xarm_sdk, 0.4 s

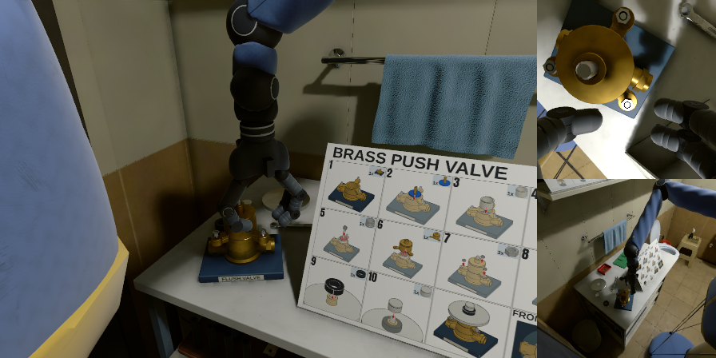R 602 -39 912, 3 1 -100, 73 -69 2, 49, tips 0 -35 162, 15 37 167, -15 37 167. Camera 69 -281 1276, 84 36 -42, 37 -93 -4
arm.set_servo_cartesian([602.1, -39.2, 912.3, 179.1, -1.3, 46.8])
arm.set_gripper_position(276)
arm.move_thumb(0.0, -35.3, 162.1)
arm.move_index(15.2, 36.7, 166.8)
arm.move_middle(-15.2, 36.7, 166.9)

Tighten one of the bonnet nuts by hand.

arm.set_servo_cartesian([602.9, -36.7, 921.0, 179.0, -1.2, 47.4])
arm.set_gripper_position(687)
arm.move_thumb(0.0, -75.5, 176.4)
arm.move_index(15.2, 72.8, 177.9)
arm.move_middle(-15.2, 73.2, 178.0)
